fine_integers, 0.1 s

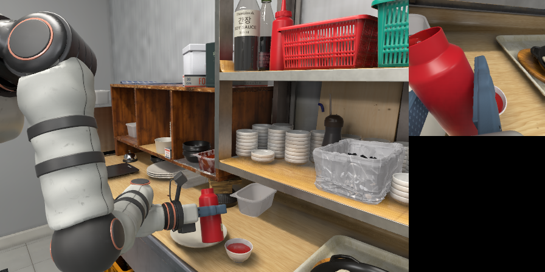R 302 -408 133, 52 -85 -9, -76 -50 42, 52. Camera -379 -445 464, 97 11 -20, 11 -99 0
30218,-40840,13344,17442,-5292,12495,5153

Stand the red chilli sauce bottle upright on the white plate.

33831,-38704,12174,16969,-6866,14224,4800
